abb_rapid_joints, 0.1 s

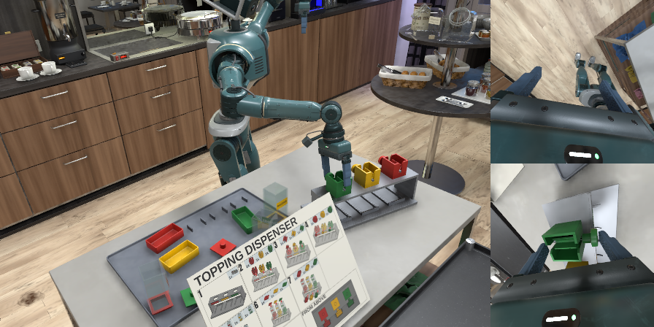R joints 75 80 -78 78 -104 80 145, 448 -603 158, 13 -21 -97, -55 80 -24, 96. L joints 157 64 -117 116 -50 110 -128, 300 292 429, 0 0 -100, 0 -100 0, 110. Torso joints 495. Base. Camera 387 -1670 831, -18 85 -50, 98 17 -6
T_ROB_R: MoveAbsJ [75.2,79.8,-77.7,78.2,-104.0,79.5,145.3], vmax, fine, tool0;
T_ROB_R: g_MoveTo 95.8;
T_ROB_L: MoveAbsJ [157.1,64.5,-116.7,115.9,-50.0,109.6,-128.0], vmax, fine, tool0;
T_ROB_L: g_MoveTo 110.0;
Set_torso [494.8];
Set_base [0.0,0.0,0.0];

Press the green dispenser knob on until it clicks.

T_ROB_R: MoveAbsJ [75.2,80.6,-77.7,80.0,-104.7,79.4,146.5], vmax, fine, tool0;
T_ROB_R: g_MoveTo 108.3;
T_ROB_L: MoveAbsJ [157.2,64.5,-116.7,115.9,-50.0,109.7,-128.1], vmax, fine, tool0;
Set_base [-0.1,-0.1,0.0];
